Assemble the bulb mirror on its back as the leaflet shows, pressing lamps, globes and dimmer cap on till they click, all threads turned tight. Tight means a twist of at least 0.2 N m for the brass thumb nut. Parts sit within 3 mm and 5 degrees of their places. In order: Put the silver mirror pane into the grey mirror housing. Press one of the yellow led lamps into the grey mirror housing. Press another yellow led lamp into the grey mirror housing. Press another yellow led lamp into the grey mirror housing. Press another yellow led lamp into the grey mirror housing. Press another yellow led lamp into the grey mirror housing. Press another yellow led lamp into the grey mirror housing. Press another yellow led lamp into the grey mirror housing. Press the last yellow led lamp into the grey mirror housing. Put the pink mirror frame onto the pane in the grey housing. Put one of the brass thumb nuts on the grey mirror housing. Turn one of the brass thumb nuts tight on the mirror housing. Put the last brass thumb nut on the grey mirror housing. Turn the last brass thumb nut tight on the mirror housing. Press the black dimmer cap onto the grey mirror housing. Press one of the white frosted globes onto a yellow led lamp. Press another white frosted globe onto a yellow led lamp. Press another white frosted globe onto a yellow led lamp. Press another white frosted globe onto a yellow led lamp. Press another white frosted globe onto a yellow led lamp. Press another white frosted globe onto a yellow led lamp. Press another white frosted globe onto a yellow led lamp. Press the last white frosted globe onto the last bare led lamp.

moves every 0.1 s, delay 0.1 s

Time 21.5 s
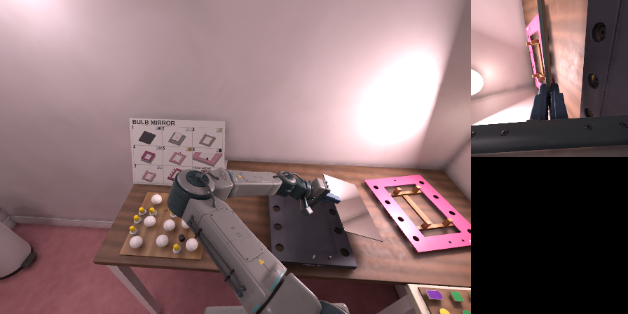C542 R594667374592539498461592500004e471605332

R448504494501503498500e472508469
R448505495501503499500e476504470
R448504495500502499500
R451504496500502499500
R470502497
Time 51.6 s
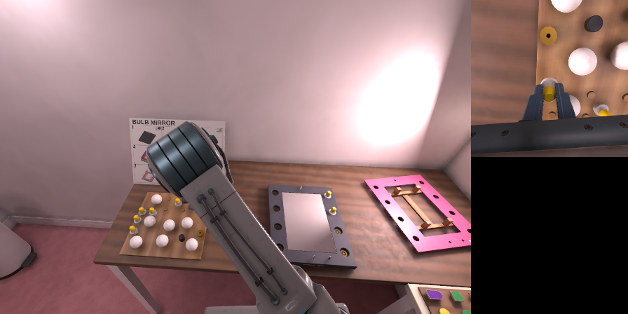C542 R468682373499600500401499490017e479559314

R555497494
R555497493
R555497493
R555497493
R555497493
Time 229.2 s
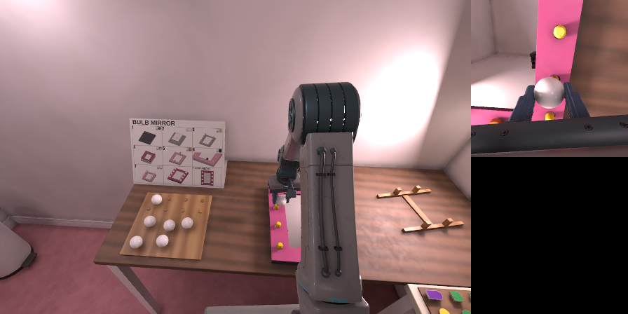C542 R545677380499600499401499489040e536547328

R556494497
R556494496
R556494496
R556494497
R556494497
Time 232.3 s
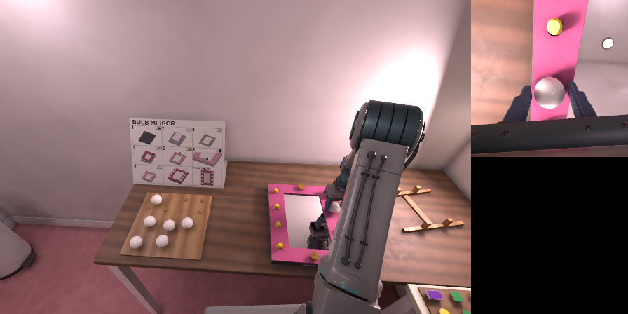C542 R596685378500600499401500490054e566558331

hold
R499498500
R497482499
R492468499
R474473498
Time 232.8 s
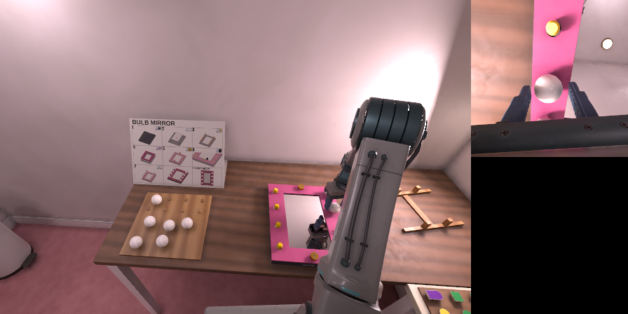C542 R595680378500600499401500490054e564556330

R455489496500500501500
R446499495
R445500495
R445500495
R445500495
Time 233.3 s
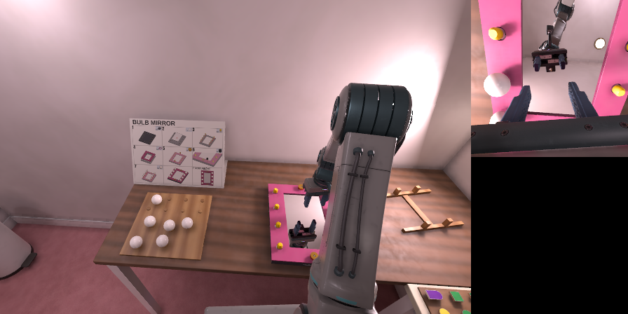C542 R570675376500600499401500490054e552547326

R445500495
R445500495
R445500495
R445500495
R445501495
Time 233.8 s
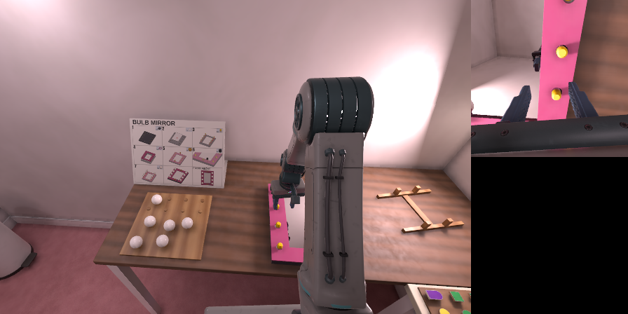C542 R541675373500600499401500490054e535544324

R445502495e467500495
R445502495e467502495
R445502495e469502495
R445503495500500501500e470503495
R445503495
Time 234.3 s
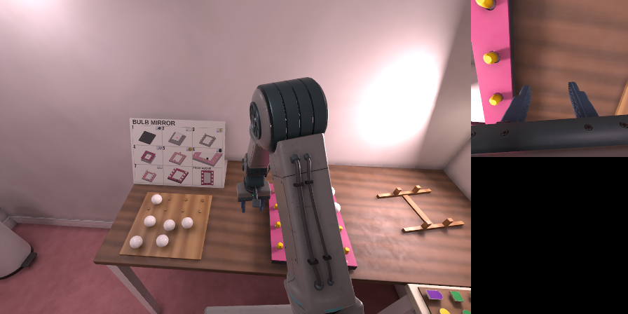C542 R511676370500600499401500490054e518544321

R445503495
R445503495
R445504496
R446504495
R446505494
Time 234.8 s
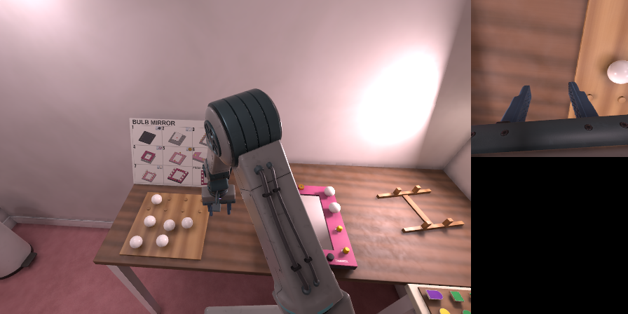C542 R482678367500600499401500490054e502547319

R445504495
R445504495
R449504496501500501500
R469503497
R490501499
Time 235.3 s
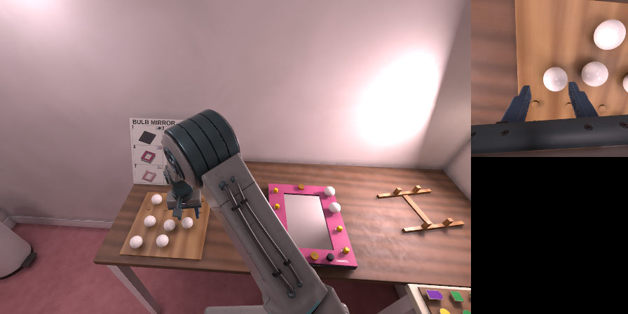C542 R454680365500600500401500490054e486555315

hold
hold
hold
R500500500
R500507500
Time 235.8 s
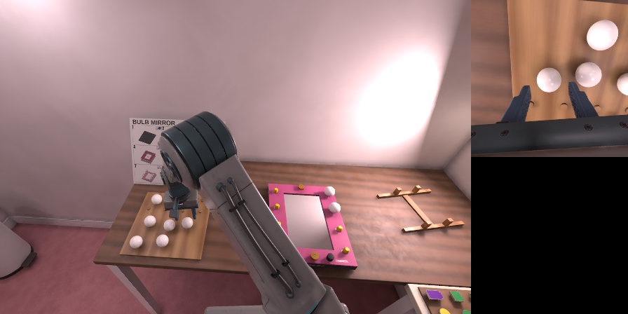C542 R453680365499600500401499490054e485555315

R500520499
R500526499
R500521500
R500513500
R500507500
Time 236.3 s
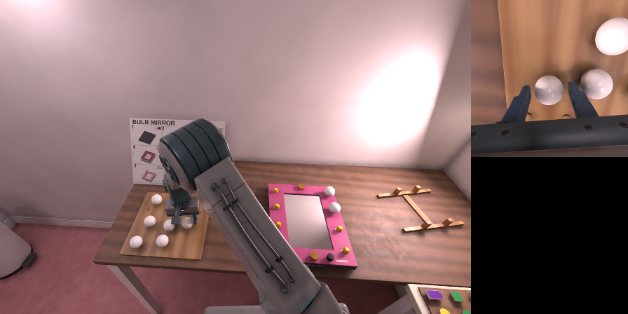C542 R453690364499600500401499490054e482560318

hold
hold
R500500500500500500460
R500500500500500500460
R500500500500500500461
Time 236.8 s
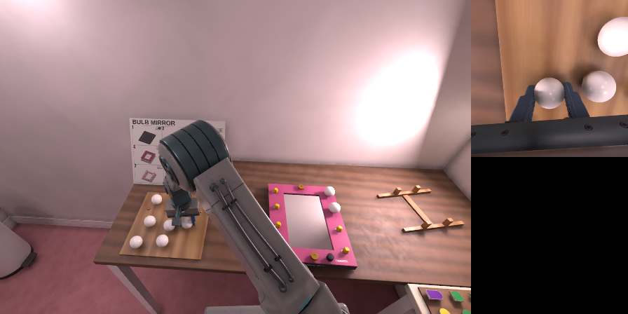C542 R453691364499600500400499490039e482562319

hold
R502498500
R512489499
R524480499
R538482498
R548491497
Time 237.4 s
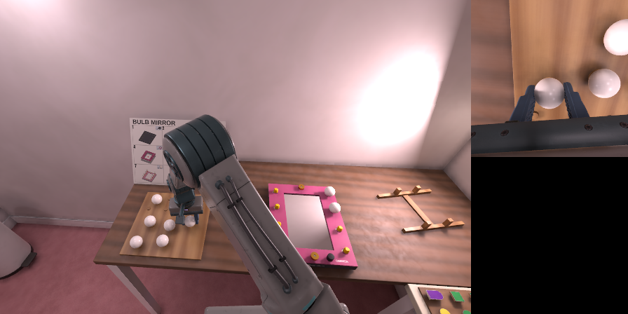C542 R458686364499600500401499490039e486557318

R552495497
R553494497
R553494497
R553495497
R553495498
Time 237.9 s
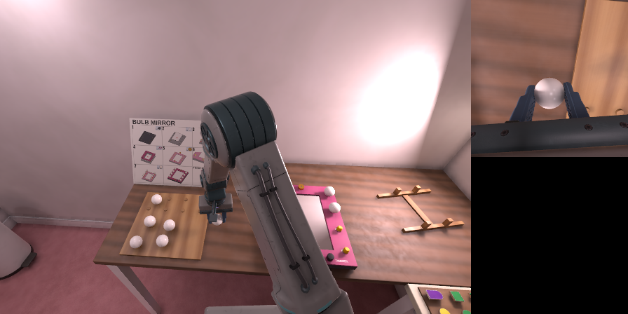C542 R485682363499600500401499490039e502548320

R553494498
R553494497500500499500
R553494497
R552494497
R553495497
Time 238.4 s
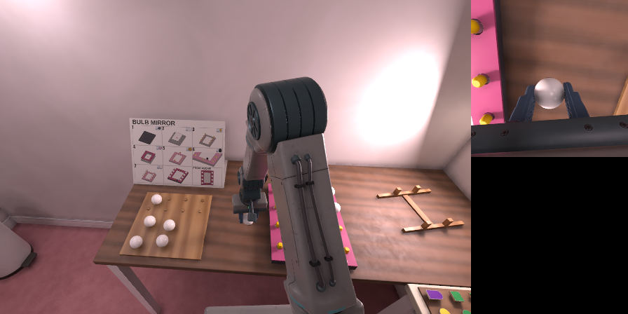C542 R513679361499600500401499490039e519543320

R553495497
R552494497
R552494497499500499500
R553494497
R553495497
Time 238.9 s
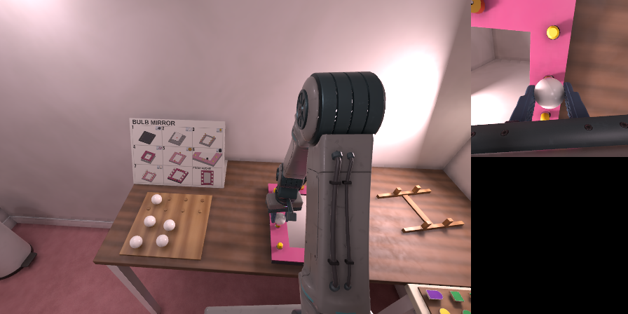C542 R541676360499600500401499490039e536540319

R553495497
R553494497
R553494498
R552494497e523502497
R552495497
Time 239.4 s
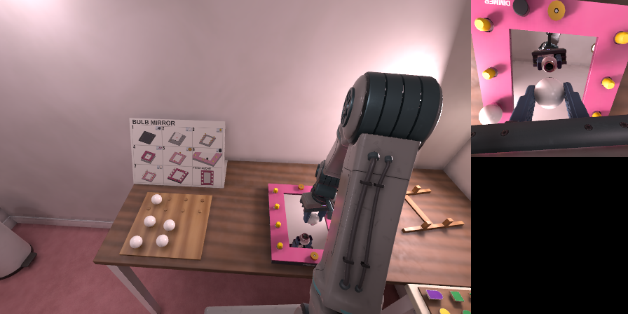C542 R567674358500600499401499490039e552539316

R552495497
R549495497
R531496498
hold
hold
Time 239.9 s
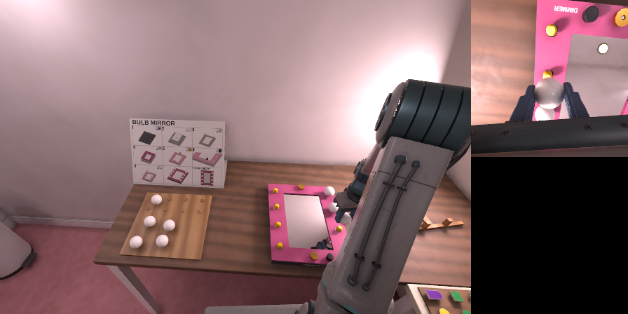C542 R594671357499600499401499490039e563542314

hold
R500511501
R499521501
R499523501
R500518500
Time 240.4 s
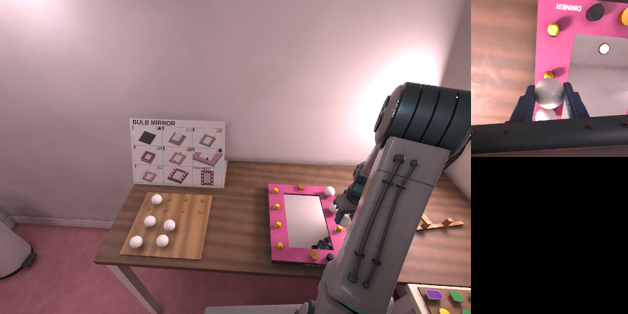C542 R594675357500600499401500490039e565544317

R500514500
R500513500
R500512500
R500512500
R500512500
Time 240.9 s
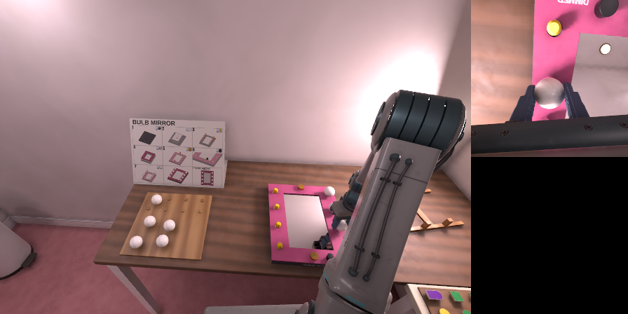C542 R594683357500600499401500490039e568549321

R500511500
R500511500
R500510500
R500504500
R500499500
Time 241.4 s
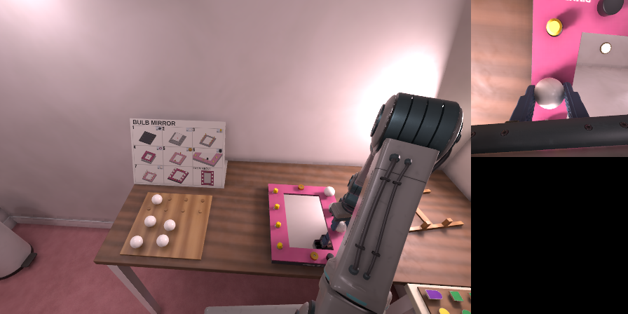C542 R594686358500600500400500490039e569550323

R500498500
hold
hold
R500498500500500500515
hold
hold
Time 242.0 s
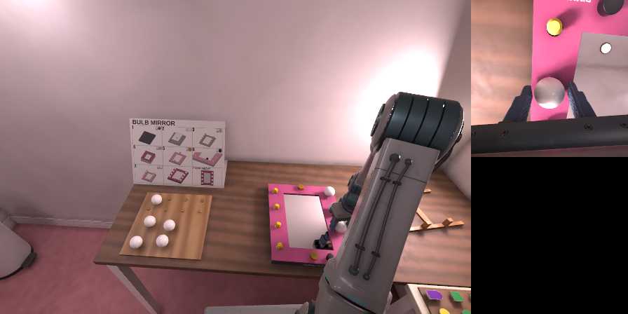C542 R594685358500600500400500490053e569550322

hold
R498490500
R495472499
R482468499
R463482501
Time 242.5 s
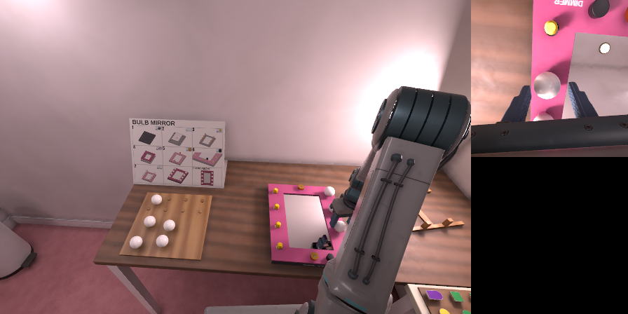C542 R592677357500600500400500490053e566546319

R448496503
R444500503
R444500501
R444500501
R444500502
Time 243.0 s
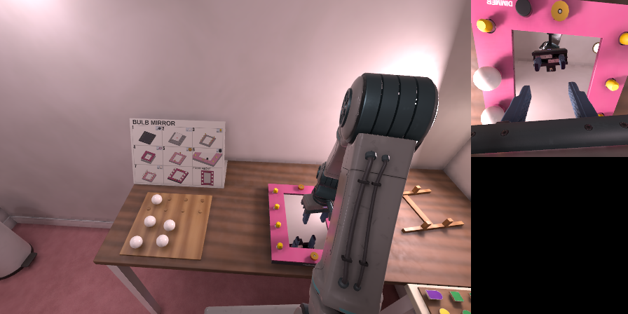C542 R565675358500600500400500490053e550540317

R444500502
R444500502
R444500502
R444500502
R444501502
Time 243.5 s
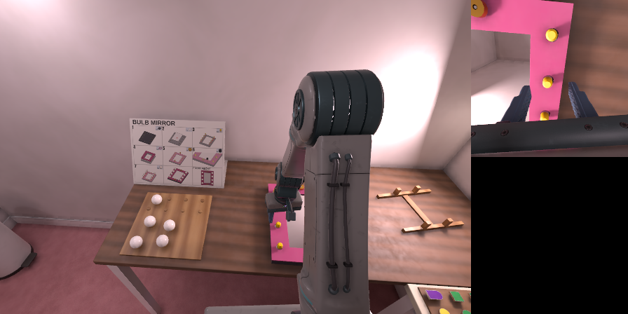C542 R535675359501600499400500490053e533539317

R444501501500499501500
R443501501
R444502502
R444503502
R444502502
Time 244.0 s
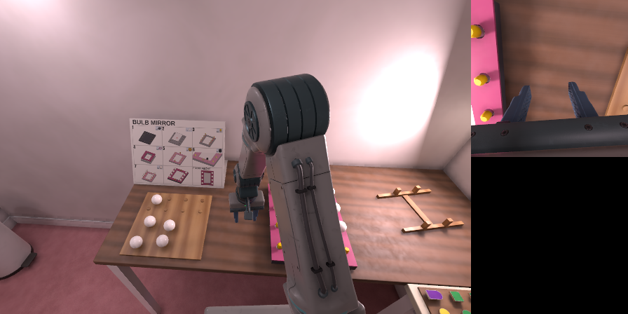C542 R508676360500600499401500489053e516541317

R444502501
R444503502
R444504501e467513496
R444504502e468514495
R444504502e470515496
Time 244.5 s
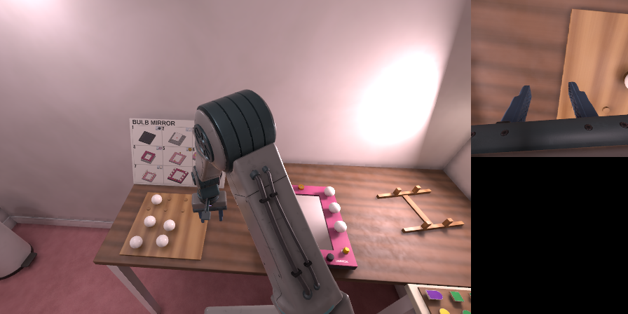C542 R477677361500600499401500489053e498546315

R445504502500500501500e471516496
R445504501e471518496
R444504501e472520497
R444504502
R457503501
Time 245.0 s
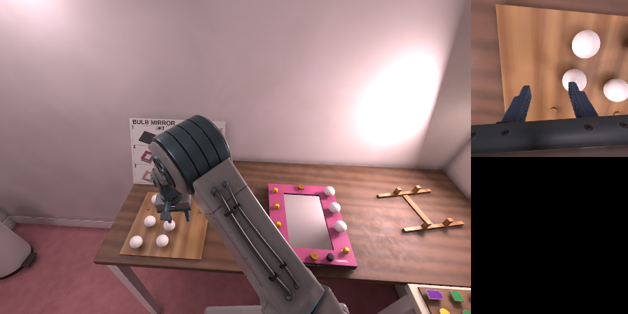C542 R444679362500600499401500489053e482556313

R479501500
hold
hold
hold
hold
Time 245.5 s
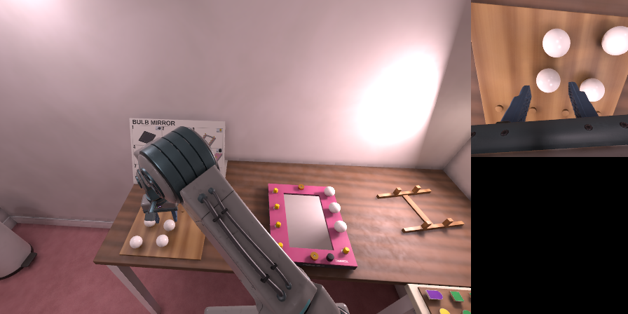C542 R436680362500600499401500490053e477560312

R501500500
R502500500
hold
hold
hold
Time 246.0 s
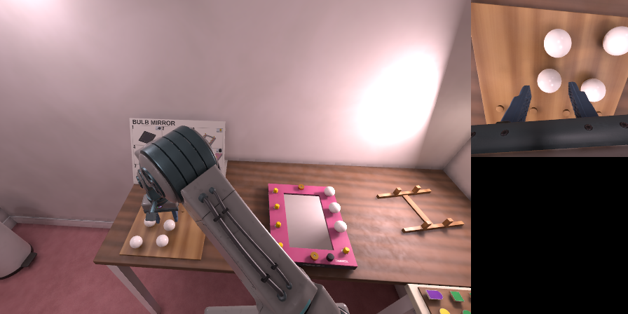C542 R437680362500600499401499489053e477560313

R500513501
R501526501
R501527501
R501518500
R501509499
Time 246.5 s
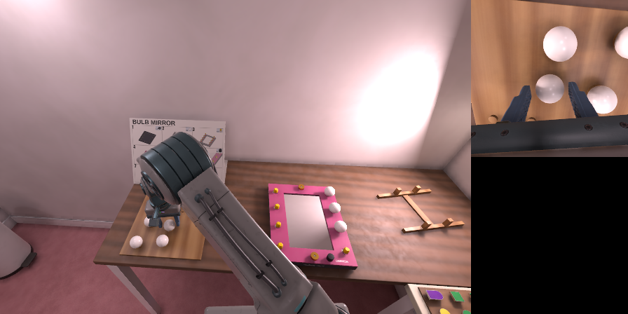C542 R437689362500600499401500489053e475565315

R500504500
hold
R500500500
R500500500501500500460
R500500500500500500460
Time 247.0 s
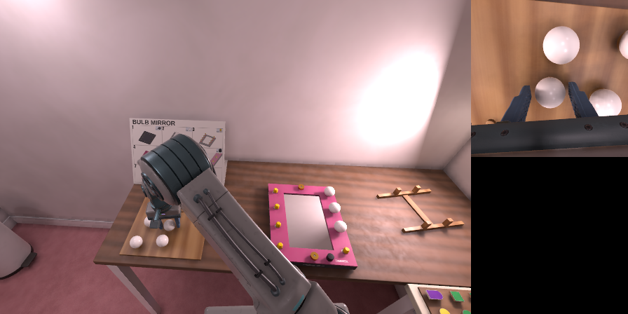C542 R437691362500600499401499490053e474567316

R501500500500500500460
R501500500500500500490
R502497499500500500490
R512488498500500500490
R525481496
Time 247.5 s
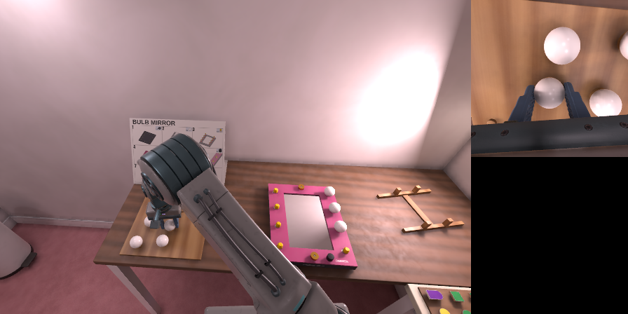C542 R438690362500600500401500489041e475566316

R539483494
R549490492
R554495492
R554495491
R554495491
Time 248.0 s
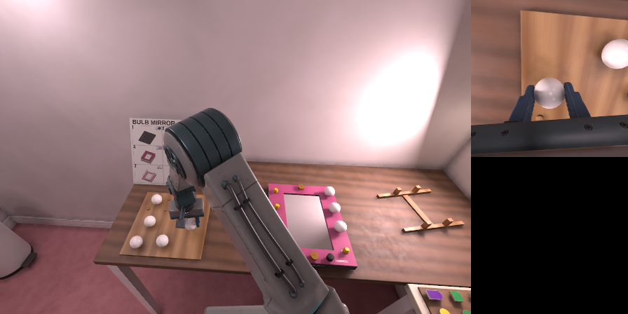C542 R461684358499600500401499489041e487554315

R554495491
R554495491
R553495491
R554495492
R554495492
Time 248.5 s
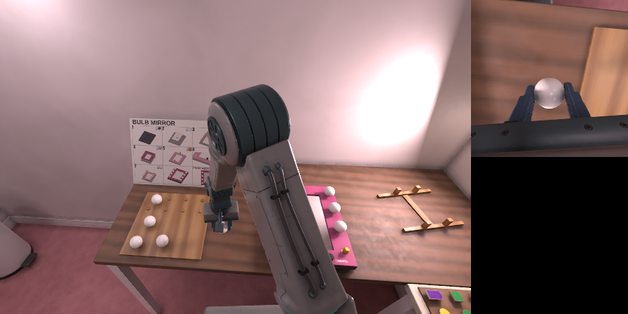C542 R490681353499600500401499489041e503544316

R554494491
R553494491
R554495491
R554496491
R554495492
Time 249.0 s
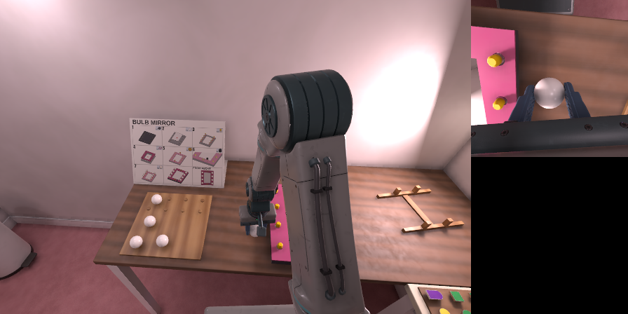C542 R519678349499600500401499489041e522538315

R554495491499500499500
R554495491
R553495491
R554494492
R554494491
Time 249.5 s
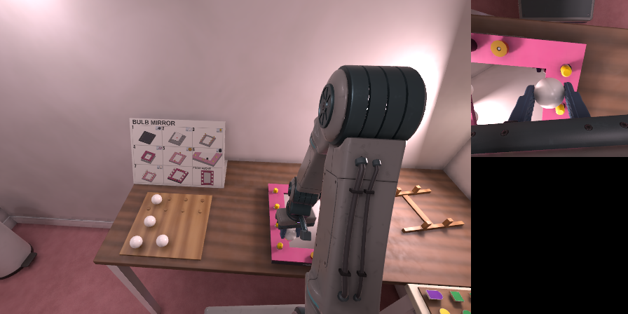C542 R547675344499600499401499489041e540535312

R554495491
R553495491500500499500
R553495492
R553495491
R554495491
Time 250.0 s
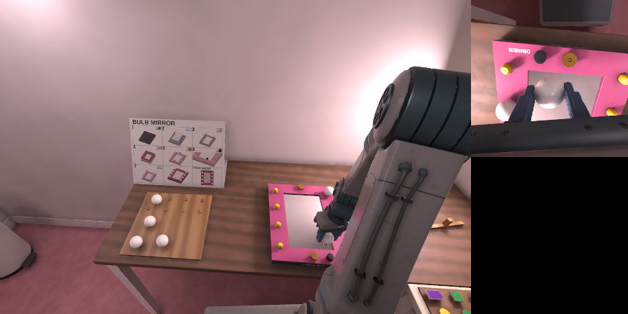C542 R573673340500600499401500489041e556534306

R550495492
R531497495
R511499498
hold
hold
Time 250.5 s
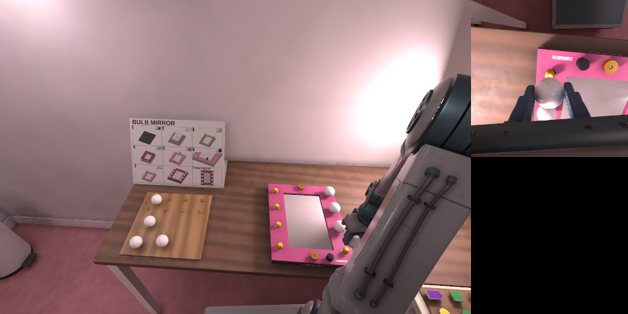C542 R593671337500600499401499489041e565536302

hold
hold
R499500500
R499500500
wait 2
R500510500
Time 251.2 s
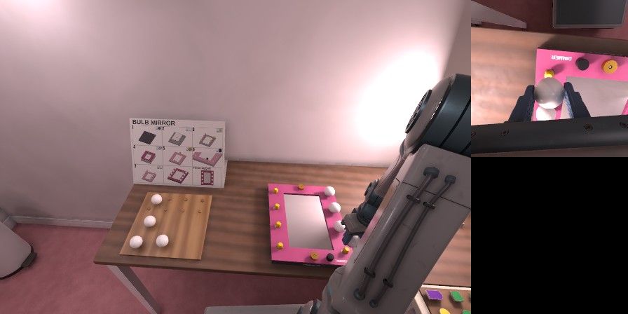C542 R592671337500600499401500489041e565536302

R500520501
R500522501
R500518500
R500515499
R500513500
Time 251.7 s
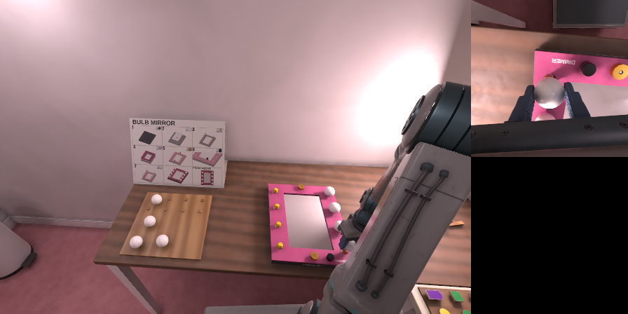C542 R592679337500600499401500489041e570540308

R500512500
R500512500
R500512500
R500511500
R500510500
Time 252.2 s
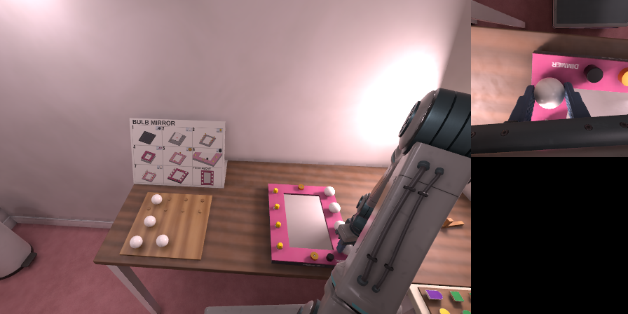C542 R592685337500600500401500489041e573544312

R500509500
R500504500
R500499500
R500498500
hold
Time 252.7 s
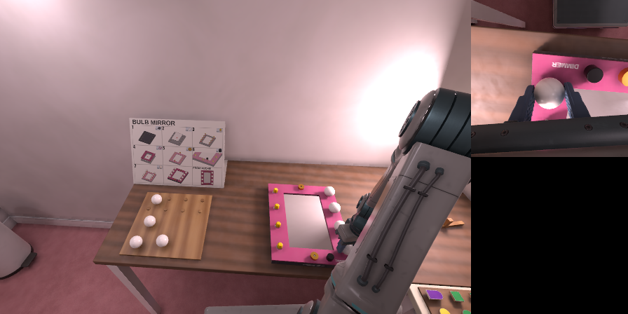C542 R592685337500600500401500489041e572544312

R500497500
hold
R500497500500501500513
hold
R500498500500500500500
hold
R499498500
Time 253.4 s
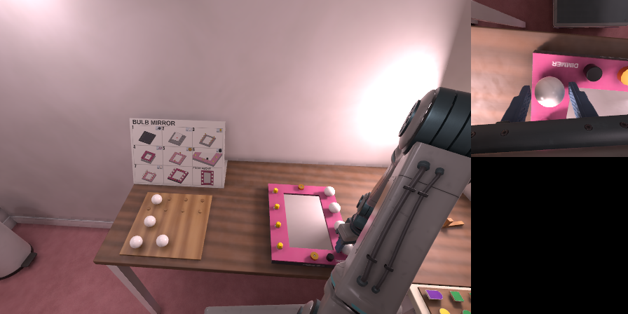C542 R592684337500600500401500490054e572544312

R497482499
R491467500
R472473501
R453490503
R444499504
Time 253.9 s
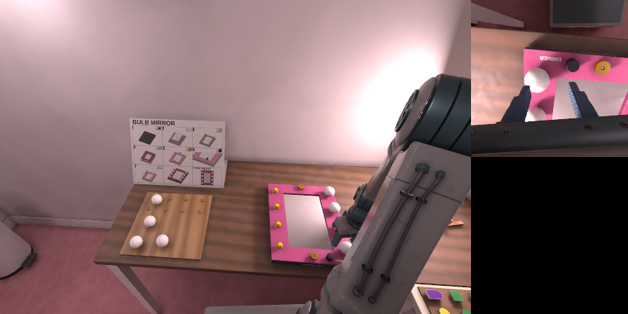C542 R584674338500600500401500490054e564537306

R443500504
R444500503
R444501504
R443500504
R443500503500500501500
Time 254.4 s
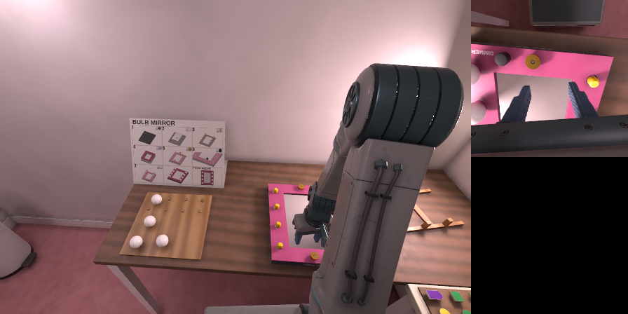C542 R557675339501600499401501490054e547534308

R443500503
R444500504
R444500504
R443501503
R443501503
